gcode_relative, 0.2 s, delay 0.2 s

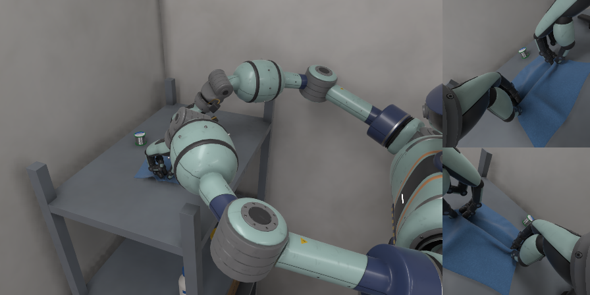R 703 -103 394, 1 3 -100, 97 22 1, 0, tips 16 44 122, 23 56 125, 5 53 124, -10 43 56. L 677 50 393, 2 -3 -100, -98 17 -2, 6, tips 15 -39 122, 23 -60 124, 6 -60 124, -10 -40 60. Camera 284 659 911, 31 -79 -52, -93 -37 0

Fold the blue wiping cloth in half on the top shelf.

T2 G91 G1 X0.3 Y1.0 Z1.3 A0.0 B0.0 C0.0 S20.2
T2 M100 (thumb) -0.5 -1.6 0.6
T2 M100 (index) -0.3 1.2 0.4
T2 M100 (middle) 0.0 1.5 0.4
